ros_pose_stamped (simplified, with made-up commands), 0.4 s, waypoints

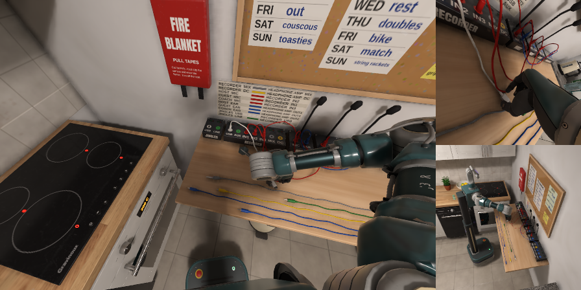R 382 -269 944, -15 -9 -99, 49 -87 0, 11, tips 15 28 124, 15 66 125, 7 43 74, -10 41 66, -22 39 59. Base. Head -7 52. Camera 128 -14 1536, 62 -7 -78, -12 -99 0
pose: {position: {x: 0.3818, y: -0.2688, z: 0.9437}, orientation: {x: 0.965, y: 0.250, z: -0.082, w: 0.024}}
gripper: {position: 0.0112}
thumb: {thumb_x: 0.0148, thumb_y: 0.0283, thumb_z: 0.1243}
index: {index_x: 0.0153, index_y: 0.0655, index_z: 0.1254}
middle: {middle_x: 0.0066, middle_y: 0.0435, middle_z: 0.0739}
ring: {ring_x: -0.0097, ring_y: 0.0405, ring_z: 0.0660}
little: {little_x: -0.0216, little_y: 0.0391, little_z: 0.0592}
base: {forward: 0.0000, left: 0.0000, turn_left: 0.000}
head: {pan: -0.121, tilt: 0.900}

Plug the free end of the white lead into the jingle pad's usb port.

pose: {position: {x: 0.3808, y: -0.2683, z: 0.9352}, orientation: {x: 0.965, y: 0.250, z: -0.080, w: 0.021}}
gripper: {position: 0.0114}
thumb: {thumb_x: 0.0150, thumb_y: 0.0278, thumb_z: 0.1243}
index: {index_x: 0.0153, index_y: 0.0660, index_z: 0.1251}
middle: {middle_x: 0.0066, middle_y: 0.0435, middle_z: 0.0740}
ring: {ring_x: -0.0097, ring_y: 0.0406, ring_z: 0.0661}
little: {little_x: -0.0214, little_y: 0.0391, little_z: 0.0592}
